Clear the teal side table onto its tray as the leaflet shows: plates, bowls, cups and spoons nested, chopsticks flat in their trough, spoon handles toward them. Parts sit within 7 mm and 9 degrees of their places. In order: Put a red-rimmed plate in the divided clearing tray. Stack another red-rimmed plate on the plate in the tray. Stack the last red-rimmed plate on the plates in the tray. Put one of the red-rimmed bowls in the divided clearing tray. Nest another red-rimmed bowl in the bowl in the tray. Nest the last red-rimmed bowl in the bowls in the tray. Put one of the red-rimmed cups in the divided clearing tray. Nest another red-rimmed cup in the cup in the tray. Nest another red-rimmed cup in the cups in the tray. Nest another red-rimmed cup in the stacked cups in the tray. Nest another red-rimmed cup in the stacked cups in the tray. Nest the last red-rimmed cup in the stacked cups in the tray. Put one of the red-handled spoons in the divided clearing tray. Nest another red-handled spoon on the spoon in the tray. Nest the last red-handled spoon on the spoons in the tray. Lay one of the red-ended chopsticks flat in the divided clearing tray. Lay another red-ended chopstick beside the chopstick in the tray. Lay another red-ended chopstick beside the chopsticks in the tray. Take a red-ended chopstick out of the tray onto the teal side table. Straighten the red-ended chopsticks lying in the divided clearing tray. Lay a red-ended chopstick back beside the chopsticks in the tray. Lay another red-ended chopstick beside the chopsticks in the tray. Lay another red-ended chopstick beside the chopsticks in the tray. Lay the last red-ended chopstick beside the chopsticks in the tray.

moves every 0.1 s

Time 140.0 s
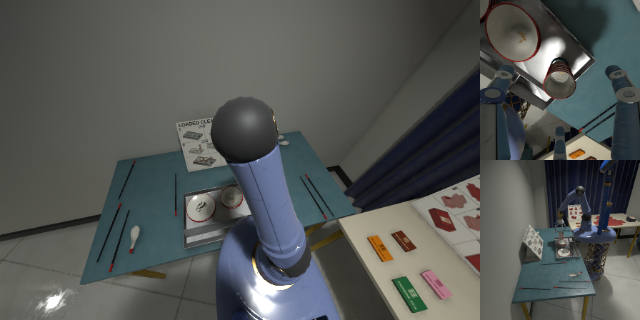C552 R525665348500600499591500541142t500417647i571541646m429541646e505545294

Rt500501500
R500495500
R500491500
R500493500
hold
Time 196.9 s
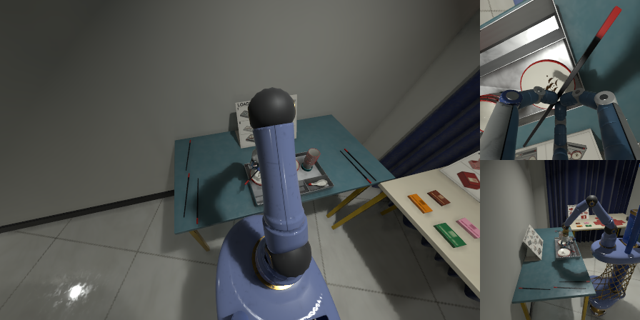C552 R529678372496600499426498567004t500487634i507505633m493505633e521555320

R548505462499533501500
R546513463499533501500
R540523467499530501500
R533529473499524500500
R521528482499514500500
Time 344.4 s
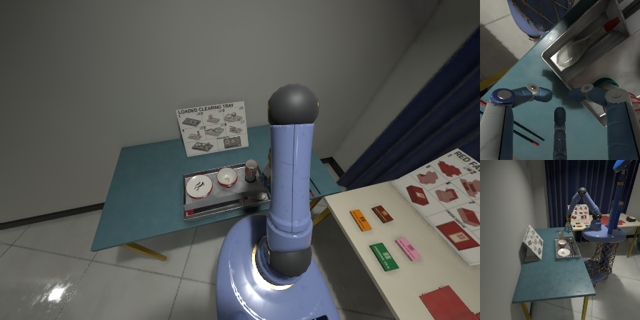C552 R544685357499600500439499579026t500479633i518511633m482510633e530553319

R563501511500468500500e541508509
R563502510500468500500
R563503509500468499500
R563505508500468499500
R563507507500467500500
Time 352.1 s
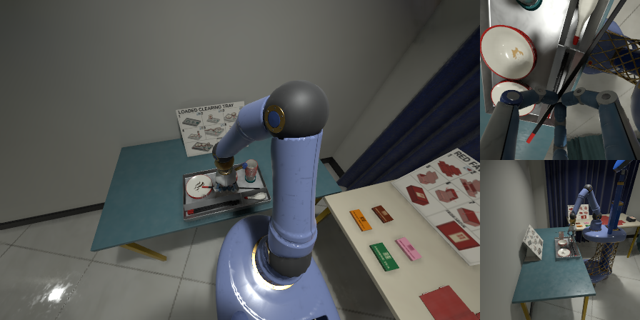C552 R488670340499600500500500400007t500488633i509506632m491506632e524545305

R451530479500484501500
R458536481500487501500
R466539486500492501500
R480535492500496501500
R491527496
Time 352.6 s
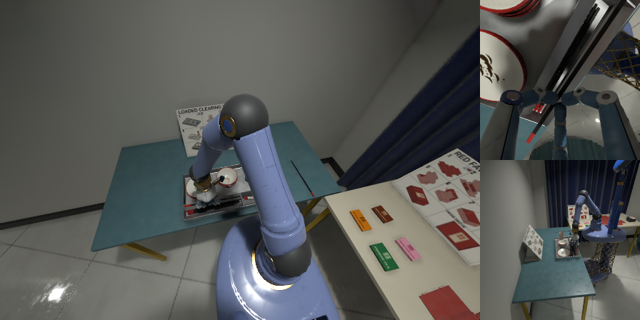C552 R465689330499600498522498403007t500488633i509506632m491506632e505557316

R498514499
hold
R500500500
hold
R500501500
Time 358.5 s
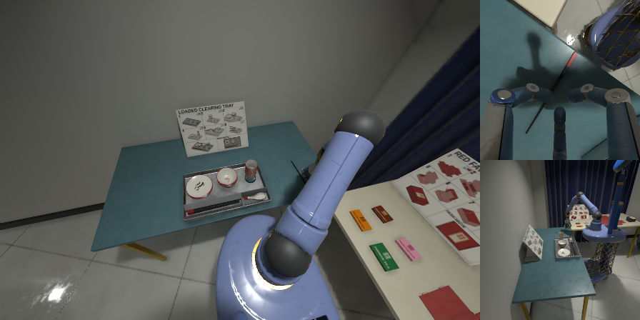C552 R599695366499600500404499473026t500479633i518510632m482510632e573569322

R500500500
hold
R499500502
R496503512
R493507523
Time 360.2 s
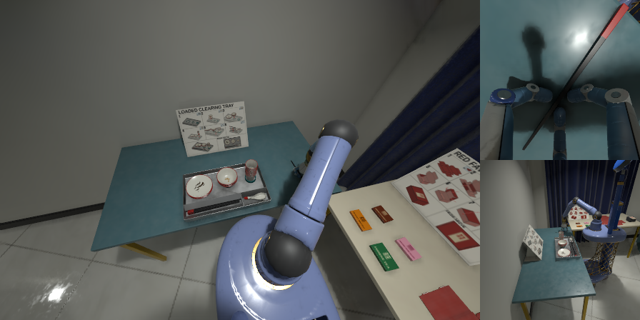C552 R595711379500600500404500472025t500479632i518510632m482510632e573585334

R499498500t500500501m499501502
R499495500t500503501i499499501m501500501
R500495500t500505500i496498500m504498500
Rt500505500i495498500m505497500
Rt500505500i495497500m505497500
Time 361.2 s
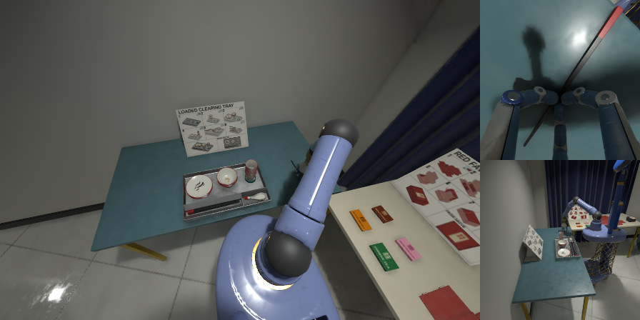C552 R595710379500600500404500472006t500488634i508506634m491506634e573584334

Ri495496499
Rt500502498i499498498m502498498
R500498500
R500495500i500499498
R500494500
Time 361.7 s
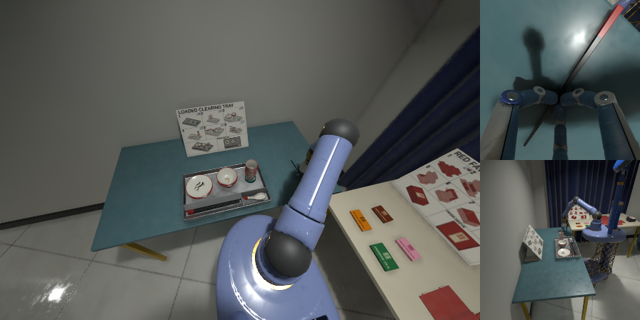C552 R595709379500600500404500472005t500488633i507505633m492505633e572583333

R500495500
R500497500
hold
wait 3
R500500499
hold
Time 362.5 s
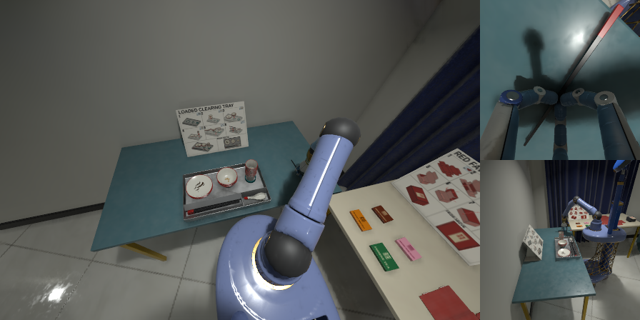C552 R595708379500600500404500472005t500488633i507505633m492505633e572582333

hold
hold
R496490499500505500500
R491480497500512500500
R478472492500519500500
R465470488500525500500
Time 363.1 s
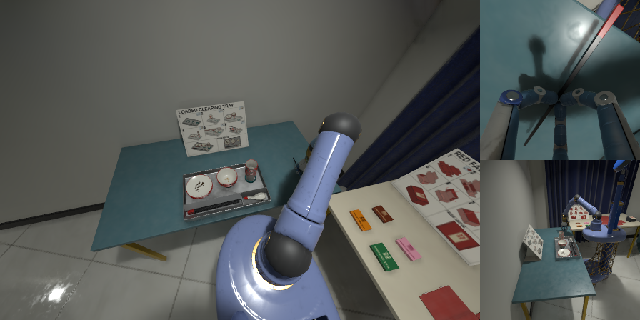C552 R592702378500600500401500484005t500488633i507505633m492505633e567575331

R455472485500529500500e459467492
R449476483500532500500
R446480482500532501500
R444484482499532501500
R444487481499532501500
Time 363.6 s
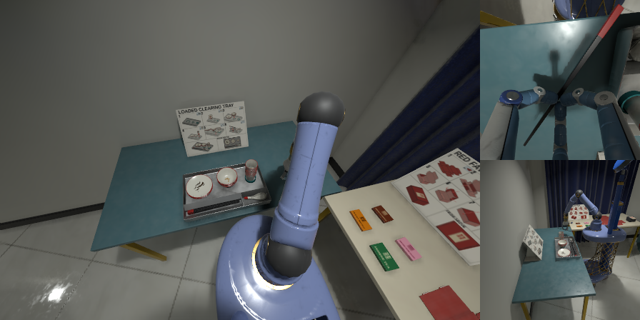C552 R564689368500600501410500543004t500488633i507505633m492505633e546559325

R443489482500532501500
R444490481500532501500
R444492481499532500500
R443493481499531500500
R443495482500530501500
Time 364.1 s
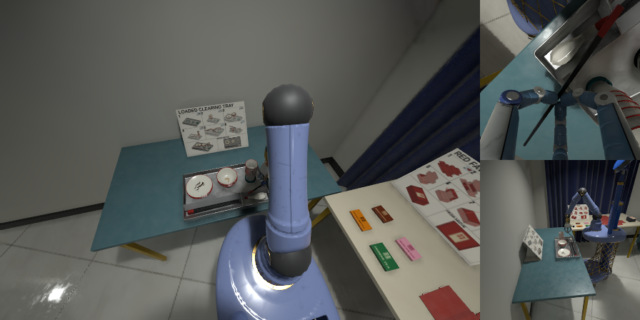C552 R534684358500600500448500586004t500488633i507505633m492505633e524552317

R443496481501526501500
R443497481500520501500
R443498482500512501500
R443499482500506501500e468500480
R443500481
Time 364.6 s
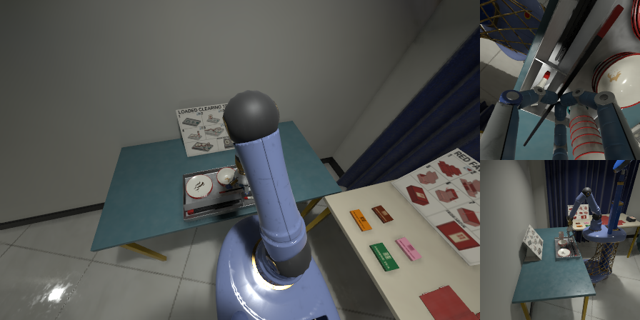C552 R504683347499600501478499597004t500488633i507505633m492505633e506550306

R443502481
R444505482
R445509482
R447513483
R453516485
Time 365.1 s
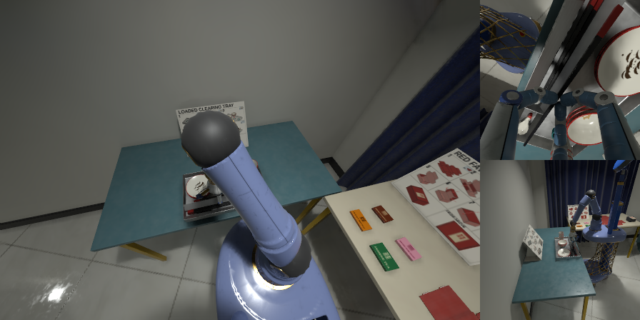C552 R474686337500600501478499598004t500488633i507505633m492505633e490554298

R467518489
R482517494
R493510498
hold
hold
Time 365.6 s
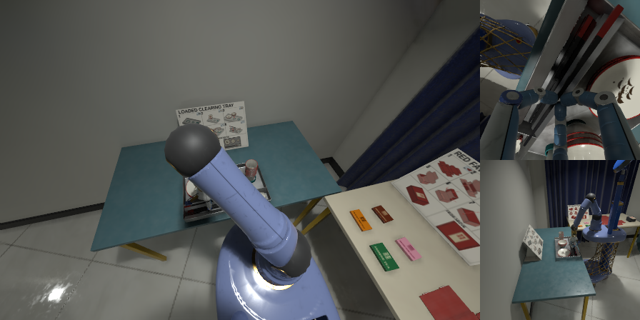C552 R465693334499600500478499598004t500488633i507505633m492505633e483560298

hold
R500508499
R499515499
R500519500
R500519500500499500500
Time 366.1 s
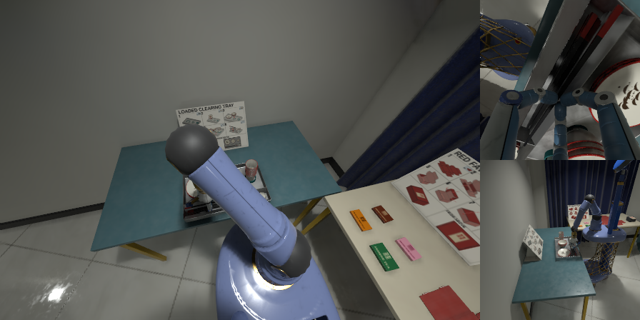C552 R464697334499600500478499598004t500488633i507505633m492505633e481563301

R501516500
R500512499
R500506500
hold
hold
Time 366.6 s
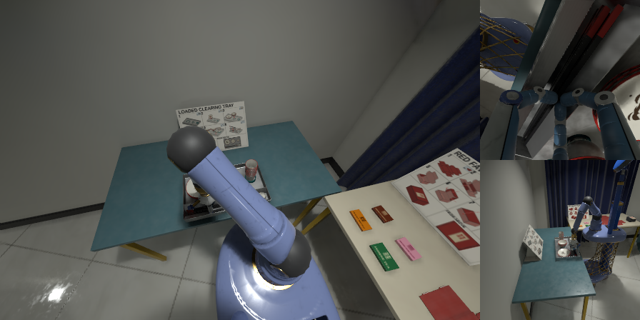C552 R464703334499600500477499597004t500487634i507505633m493505633e479566305

Rt500502499i500499500
Rt500500499i500501500m500501500
Rt500499500i501501500m499501500
Rt500498500i502501500m498501500
Rt500497500i503502500m497502500
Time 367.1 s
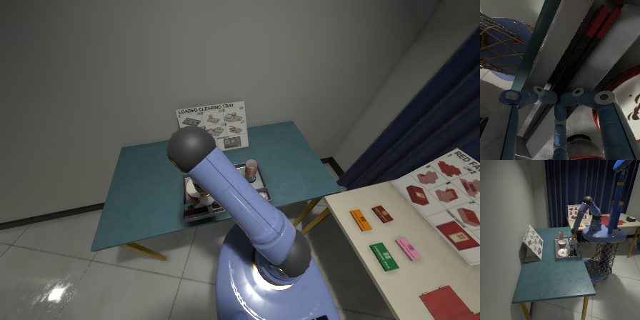C552 R464703334499600501477499597005t500487634i507505633m492505632e479566305

Rt500497500i503502500m497502500
Rt500499500i503503501m497503501
Ri503503501m497503501
Ri503503501m497503501
Rm497503501
Rm497503502
Ri502503502
hold
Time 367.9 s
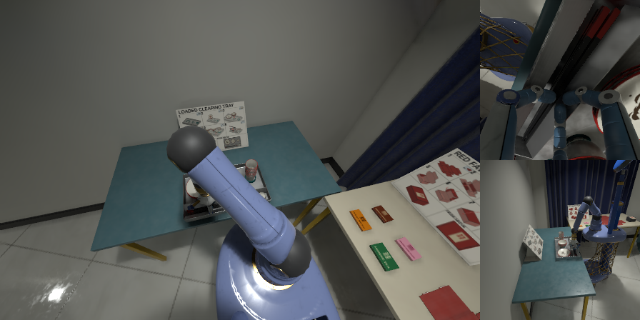C552 R464703334499600501477499597012t500484634i511507632m488507632e479566305

R500496501
R500488501m499502502
R498477500
R496467499t500501499i500499499m500499499
R491461497i500498499m501498499
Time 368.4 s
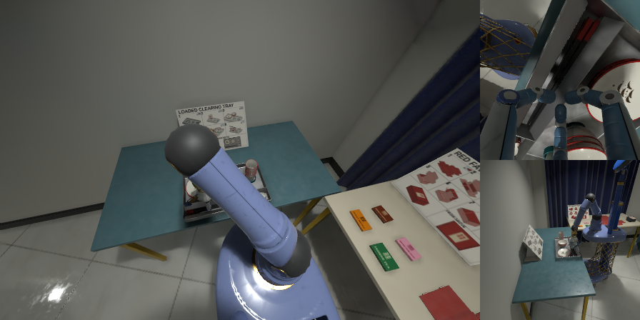C552 R463692333499600501477499597015t500485633i512509633m487508633e482560299

R486459497
R481461496t500495500i505502500m496502500
R476464495t500492500i508504500m492504500
R475472495
R478481496i504502500e497498486
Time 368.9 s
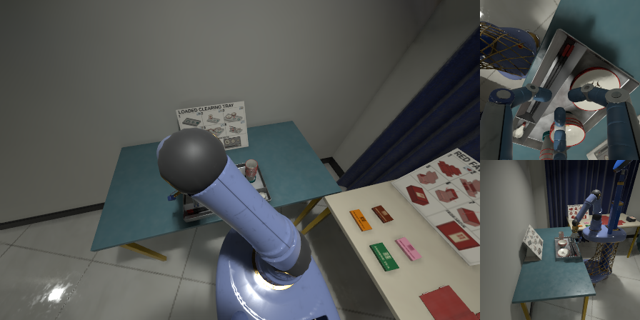C552 R453675331499600500477499597027t500478633i519511633m482511633e486553287

R485489497
hold
R499499500
hold
hold
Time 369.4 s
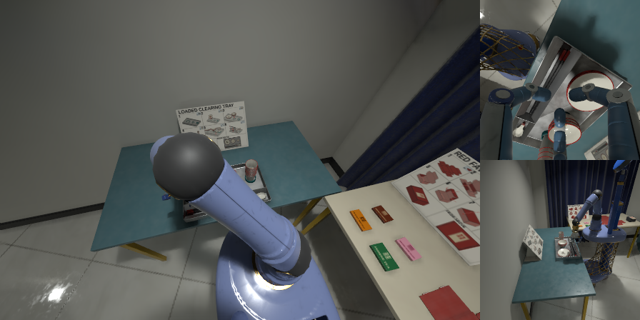C552 R450672330499600500477500597030t500477633i520512633m480511633e486553284

hold
hold
hold
hold
hold
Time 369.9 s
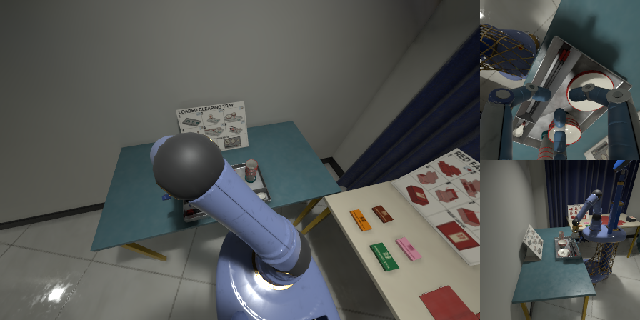C552 R450672330499600500477500597030t500477633i520512633m480511633e486553284

done
